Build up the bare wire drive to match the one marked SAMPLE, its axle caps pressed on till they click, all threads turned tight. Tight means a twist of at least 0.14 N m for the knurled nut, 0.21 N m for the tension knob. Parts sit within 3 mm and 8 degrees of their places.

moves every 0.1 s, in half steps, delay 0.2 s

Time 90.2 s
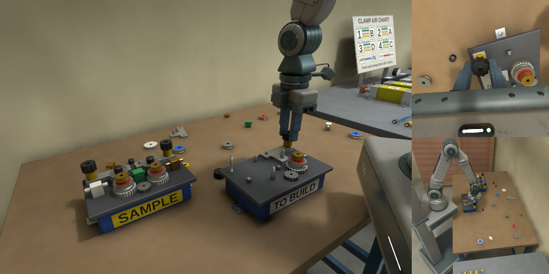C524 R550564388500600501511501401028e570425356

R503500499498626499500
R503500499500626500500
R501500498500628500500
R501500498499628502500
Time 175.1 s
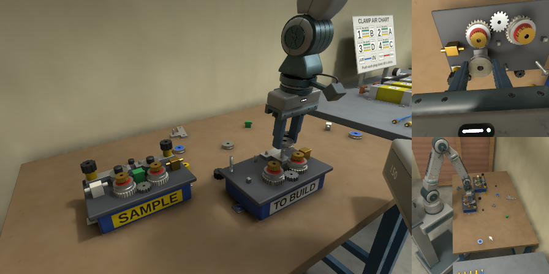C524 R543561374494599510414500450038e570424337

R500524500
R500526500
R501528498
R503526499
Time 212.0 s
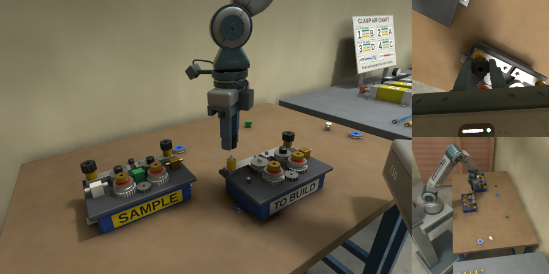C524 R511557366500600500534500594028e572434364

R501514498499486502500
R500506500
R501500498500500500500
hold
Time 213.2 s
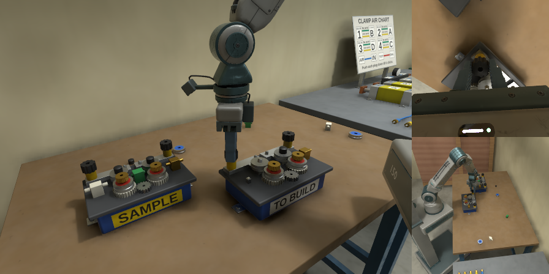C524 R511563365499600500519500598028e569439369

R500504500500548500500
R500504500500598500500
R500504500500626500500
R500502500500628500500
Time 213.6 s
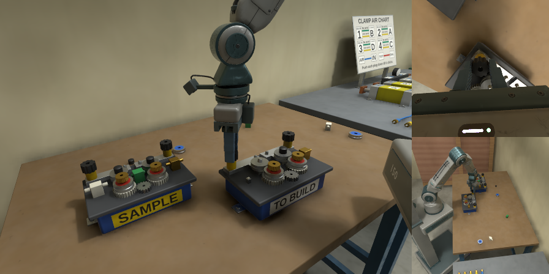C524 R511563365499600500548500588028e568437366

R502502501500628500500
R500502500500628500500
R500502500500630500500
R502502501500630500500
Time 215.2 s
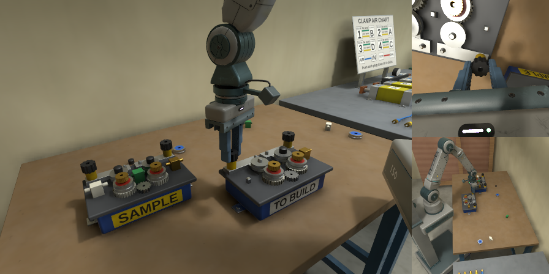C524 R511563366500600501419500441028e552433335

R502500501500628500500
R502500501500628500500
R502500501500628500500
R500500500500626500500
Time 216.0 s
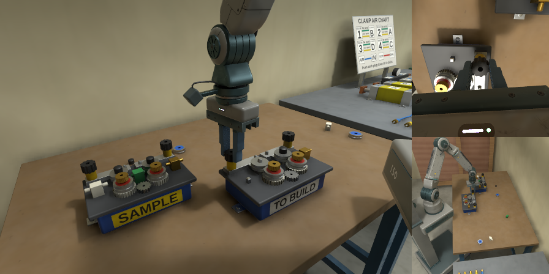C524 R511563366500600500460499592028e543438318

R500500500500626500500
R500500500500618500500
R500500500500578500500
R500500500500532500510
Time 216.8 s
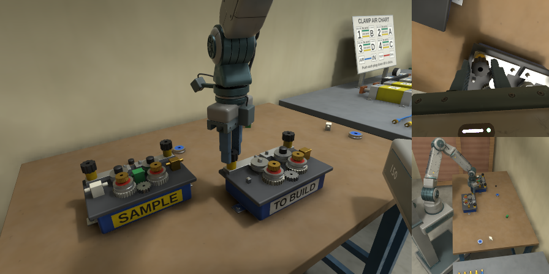C524 R511563366500600501557500582035e537443307

R502500501500450500500
R502500501500404500500
R500500500500378500500
R500500500500374500500
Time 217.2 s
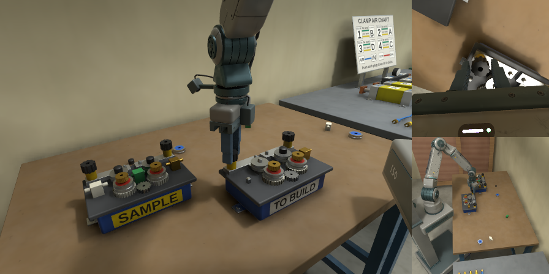C524 R511564366500600501527499596035e539441311

R500500500500374500500
R501498503500374500500
R499498502500374500500
R500500500500374500500
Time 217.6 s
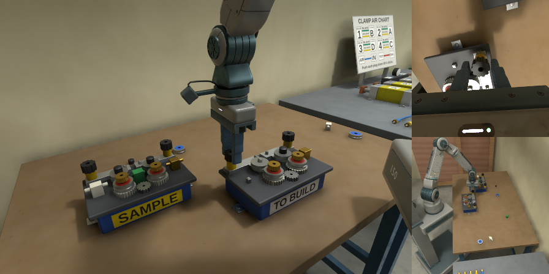C524 R511564366500600501442499582035e544437320

R500500500500372500500
R500500500500372500500
R500500500500374500500
R500500500498374499500
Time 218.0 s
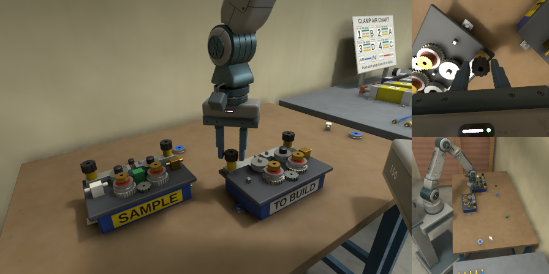C524 R511564366499600501400499505035e549434328

R500500500500374500500
R500500500500374500500
R501500498500374500500
R500500500500374500500
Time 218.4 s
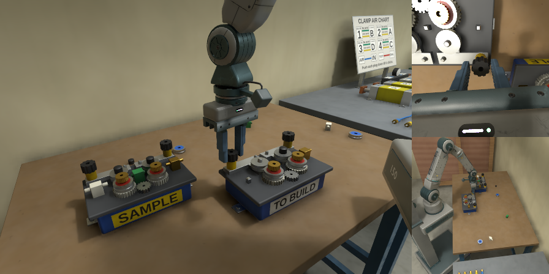C524 R511564366499600501433500426035e553433336

R500500500500374500500
R500500500500374500500
R500500500500374500500
R500500500500374500500
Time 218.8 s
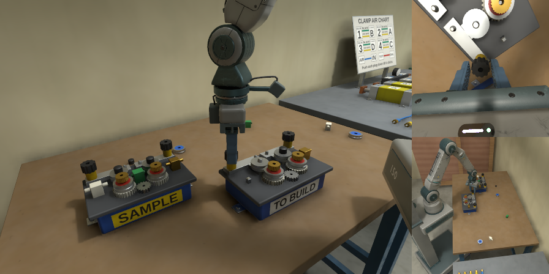C524 R511564365499600500516501401035e557432344

R500500500500372500500
R500500500500372500500
R502500501500374500500e516506533
R500500500500374500500
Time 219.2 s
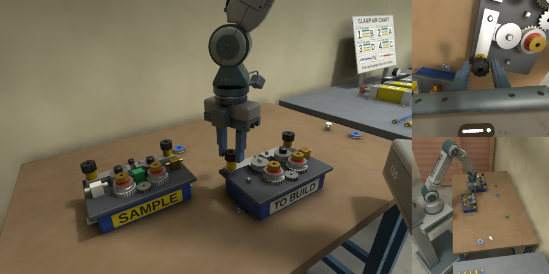C524 R511564365500600500587500451035e561433352

R501500498500374500500
R500500500500374500500
R500500500500374500500
R500500500500374500500
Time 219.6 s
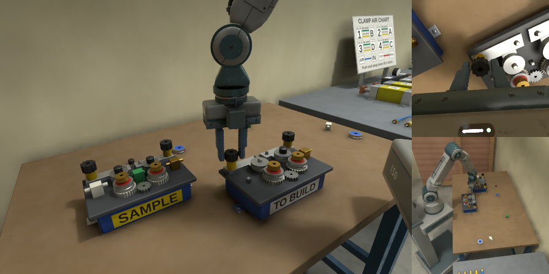C524 R511564365500600500593500537035e564435359

R500500500500374500500
R500500500500382500500
R500500500499424502500
R500500500498468499465
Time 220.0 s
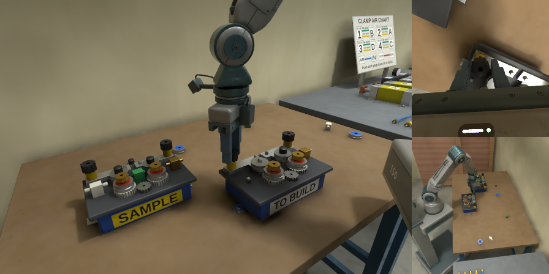C524 R511564365500600501531500595035e568438368

hold
hold
hold
hold
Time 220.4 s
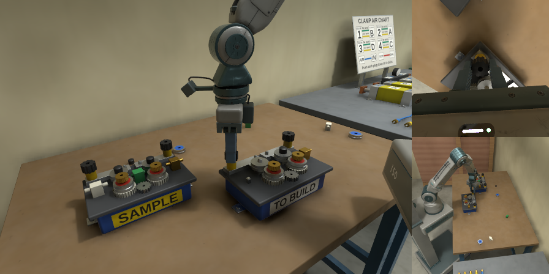C524 R511564365500600500518500598029e569439369

hold
R500500500500550500500
R500502500500600500500
R500502500500626500500
R500502500500628500500
R500502500500628500500
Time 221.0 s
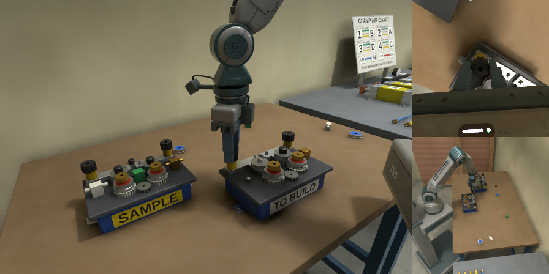C524 R511564365500600500558500582029e567437364

R500500500500626500500
R501500503500626500500
R501500503500628500500
R501500503501628498500
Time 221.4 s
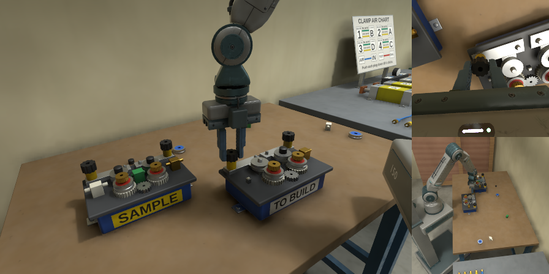C524 R511564365499600500600501506029e563434356

R502500501501626498500
R502500501501626498500
R502500501501626498500
R502500501501626498500
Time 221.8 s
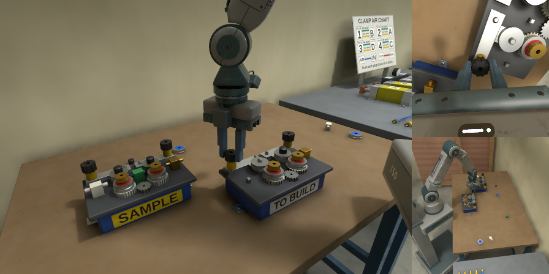C524 R511564365499600500567501426029e559433348

R502500501501626498500
R502500501500628500500e477502458
R502500501500628500500
R502500501500626500500
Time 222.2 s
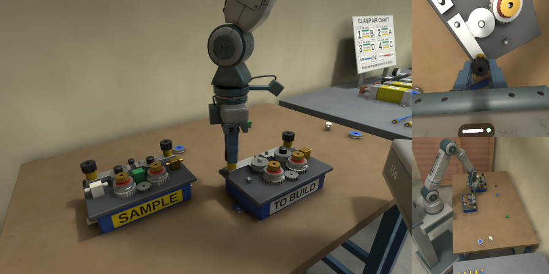C524 R511564365499600501484500401029e555432340

R502500501498626499500
R502500501498626499500
R500500500500626500500
R500500500500626500500
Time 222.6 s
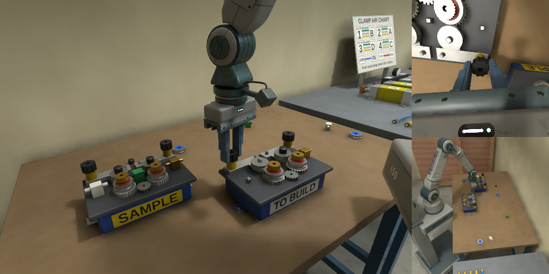C524 R511564366500600500413500451029e550433332

R500500500500626500500
R500500500500626500500
R500500500500626500500
R500500500500628500500
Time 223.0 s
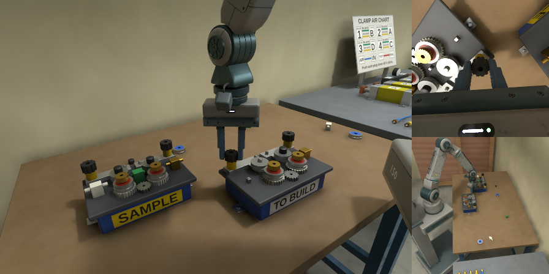C524 R511564366499600500407499537029e546435324

R500500500501628498500
R500500500500626500500
R500500500500626500500e472526449
R500500500500626500500
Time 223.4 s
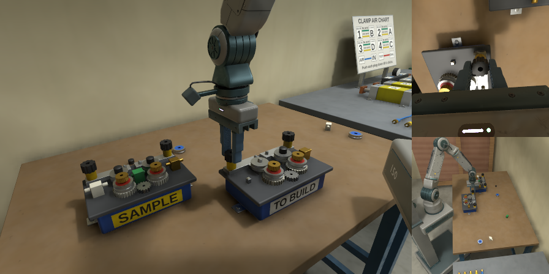C524 R511564366500600501471499596029e542439316

R500500500500618500500
R500500500500578500500
R500500500500532500510
R500500500500506500506
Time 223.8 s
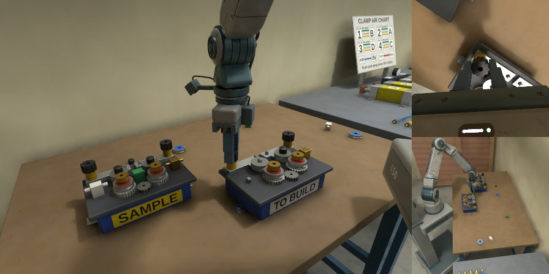C524 R511564366500600501552500586029e537444307

hold
hold
R502500501500490500500
R502500501500450500500
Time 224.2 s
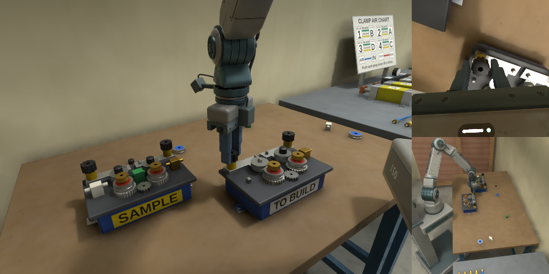C524 R511564365499600501557500582035e537444307

R502500501500404500500
R501500503500378500500
R501500503500374500500
R500500500500374500500
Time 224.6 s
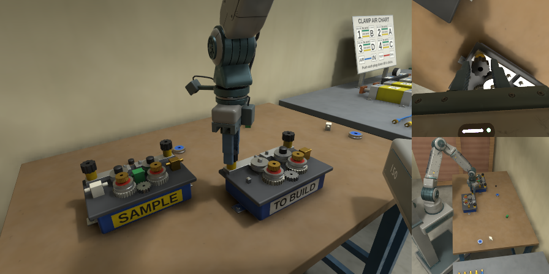C524 R511564366500600501516499599035e540440313

R500500500500372500500
R500500500500372500500
R500500500500374500500
R500498500500374500500
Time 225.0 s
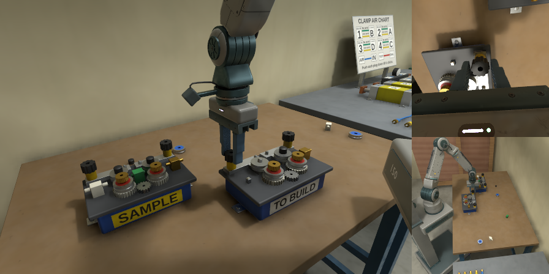C524 R511564366500600501433499574035e545436322

R500498500500374500500
R500500500500374500500
R499500497500374500500
R500500500500374500500
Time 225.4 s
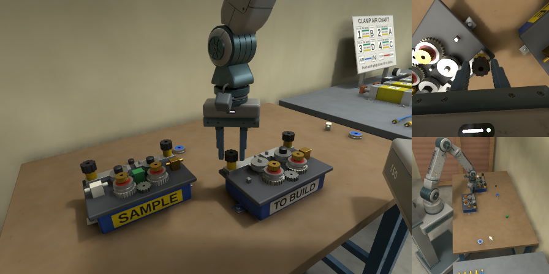C524 R511564366499600501400499495035e549434330

R500500500500374500500
R500500500500374500500
R500500500500372500500
R500500500500372500500
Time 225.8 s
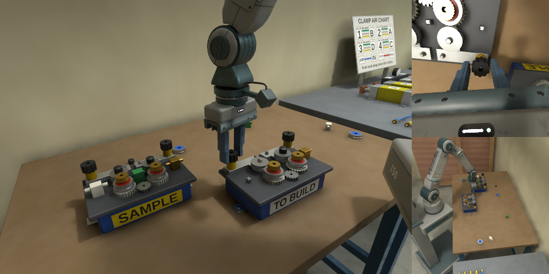C524 R511564366499600501441500419035e553433338

R500500500500374500500
R500500500500374500500
R500500500500374500500
R500500500500374500500
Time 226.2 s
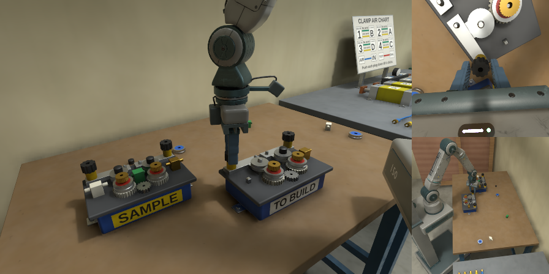C524 R511564365499600500527501404035e557433346

R500500500500374500500
R502500501500374500500
R500500500500374500500
R500500500500374500500
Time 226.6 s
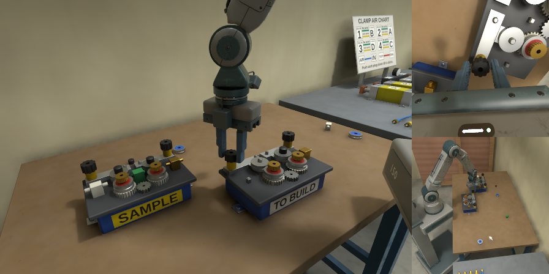C524 R511564365499600500592500461035e561434354

R500500500500374500500
R500500500500374500500e518512534
R500500500500374500500
R501500498500374500500
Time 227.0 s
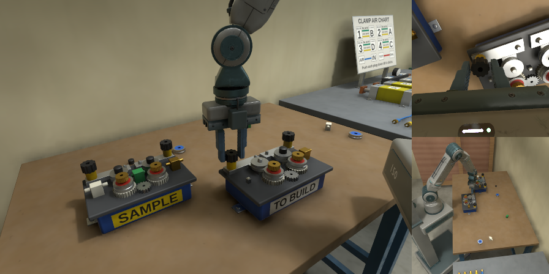C524 R511564365500600500588500547035e565436362

R500500500499382502500
R500500500499422502500
R500500500500468500465
hold
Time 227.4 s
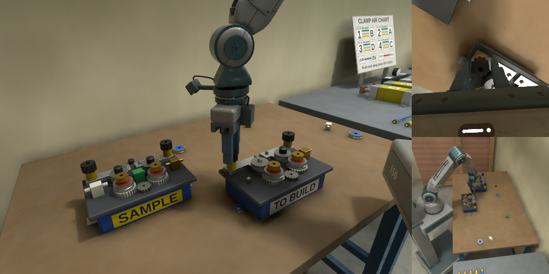C524 R511564365499600500524500597035e569439369

hold
hold
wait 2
R500500500500550500500
R500502500500600500500
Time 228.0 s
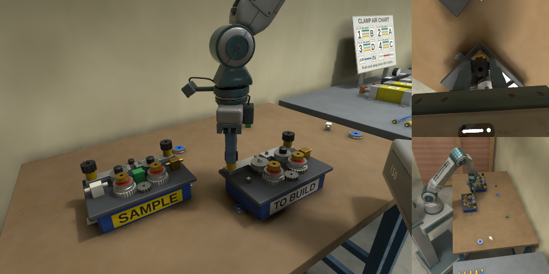C524 R511564365499600500518500598029e569439369

R500502500500624500500
R500502500500626500500
R500502500500626500500
R500500500500626500500
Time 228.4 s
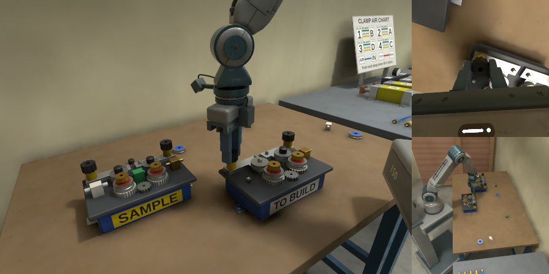C524 R511564365500600500574500567029e565436361

R500500500500626500500
R500500500500626500500
R500500500500626500500
R500500500500626500500
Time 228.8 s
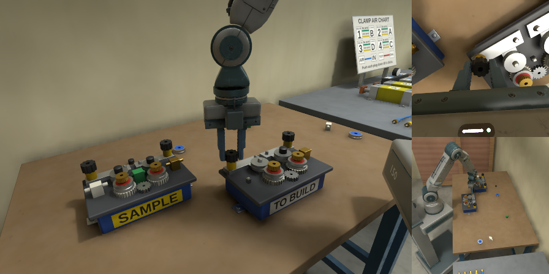C524 R511564365500600500599500484029e561434353

R500500500500626500500
R500500500500626500500
R500500500500626500500
R502500501500626500500
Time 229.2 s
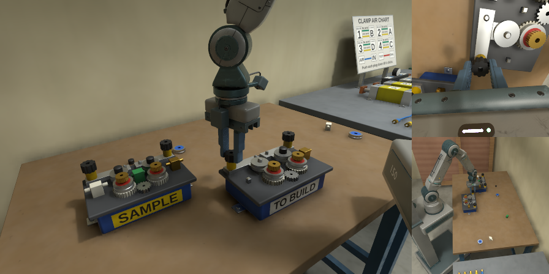C524 R511564365500600500550500413029e557433346

R502500501500626500500
R500500500500626500500
R502500501500628500500
R502500501500628500500e477504458
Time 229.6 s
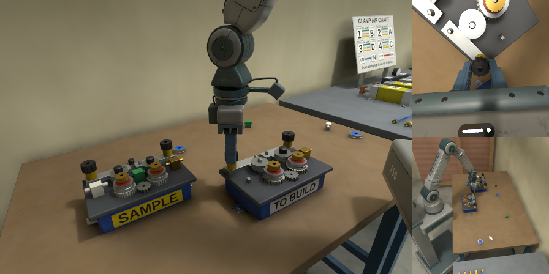C524 R511564365500600500464500407029e554433339

R502500501500626500500
R502500501500626500500
R502500501500626500500
R502500501500626500500
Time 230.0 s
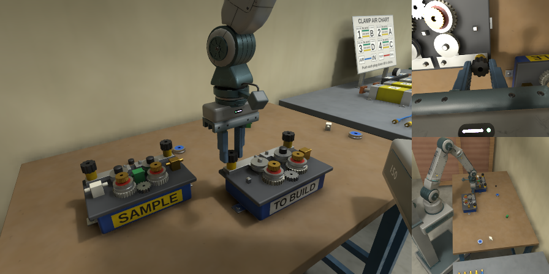C524 R511564366500600501405500470029e549434330

R502500501500626500500
R502500501500626500500
R502500501500626500500
R502500501500626500500
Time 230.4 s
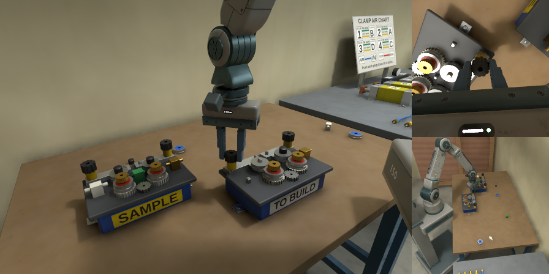C524 R511564366500600501416499555029e545436322

R502500501500626500500
R500500500501620498500
R498502499501578498500
R499502502500534500500
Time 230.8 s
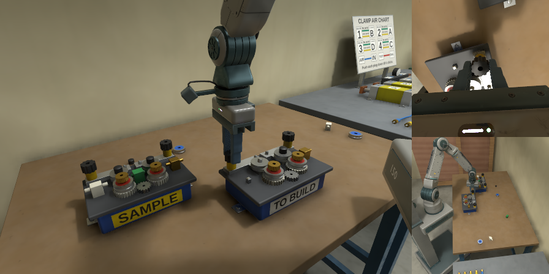C524 R512564366499600501489499599029e540440314

hold
hold
R500502500500536500500
R500502500500564500500
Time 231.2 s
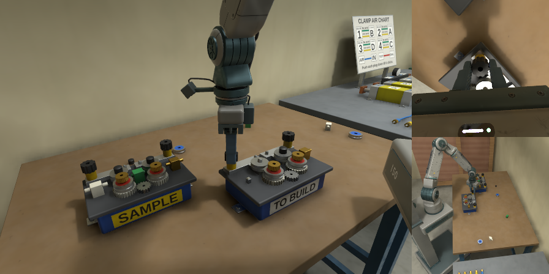C524 R511564366500600501513499599029e539441312

R500500500500554500500
R499500502500524500500
hold
hold
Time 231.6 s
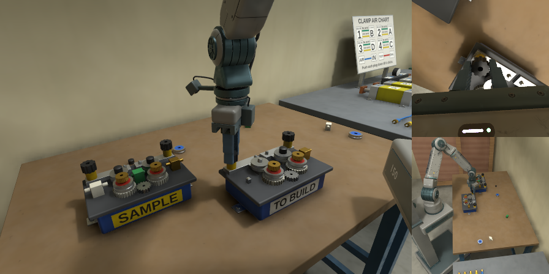C524 R511564366500600501542499591029e538442309

R500500500500500500510
R500500500500500500506
hold
hold
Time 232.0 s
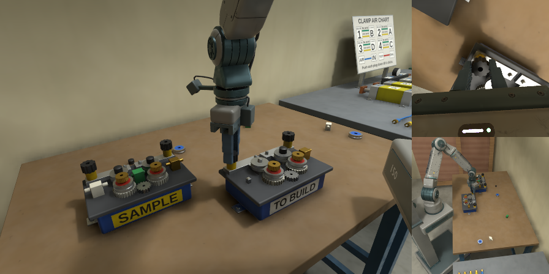C524 R511564366500600501543500590036e538442309

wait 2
R499470502e513492486
R491444505500498500500
R462440519501488503500
R430458538502480505500
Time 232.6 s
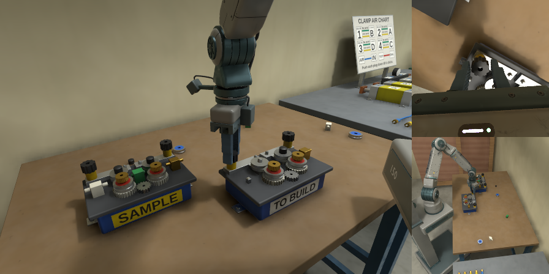C524 R511560366500600501543500590034e540441307

R407480552502474505500
R401492554502472505497
R400498551501472507500
R399500553501472509500
